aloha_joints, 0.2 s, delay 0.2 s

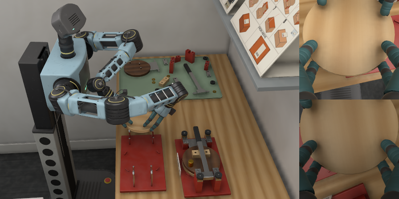R joints 105 31 -112 79 -48 95 149, 442 -136 163, -50 15 -85, 28 96 1, 96, tips 19 -56 131, 19 56 131, -19 56 131, -19 -55 131. L joints 104 -10 -98 116 62 -96 -148, 334 -115 164, 66 -6 -75, -10 -100 0, 96, tips 19 56 131, 19 -56 131, -19 -59 131, -19 57 131. Torso joints 731. Base. Camera 485 -1386 1282, -3 78 -63, 100 4 0
[1.807, -0.181, -1.715, 2.025, 1.081, -1.681, -2.591, 0.86, 0.019, 0.056, 0.131, 0.019, -0.056, 0.131, -0.019, -0.059, 0.131, -0.019, 0.057, 0.131, 1.829, 0.542, -1.947, 1.375, -0.836, 1.661, 2.594, 0.86, 0.019, -0.056, 0.131, 0.019, 0.056, 0.131, -0.019, 0.056, 0.131, -0.019, -0.055, 0.131, 0.731, 0.000, 0.000, 0.000]

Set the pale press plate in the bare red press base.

[1.810, -0.176, -1.723, 2.021, 1.067, -1.676, -2.593, 0.86, 0.019, 0.056, 0.131, 0.019, -0.057, 0.131, -0.019, -0.013, 0.130, -0.019, 0.013, 0.129, 1.826, 0.542, -1.947, 1.387, -0.827, 1.662, 2.603, 0.86, 0.019, -0.056, 0.131, 0.019, 0.056, 0.131, -0.019, 0.023, 0.132, -0.019, -0.026, 0.132, 0.731, 0.002, -0.006, -0.004]
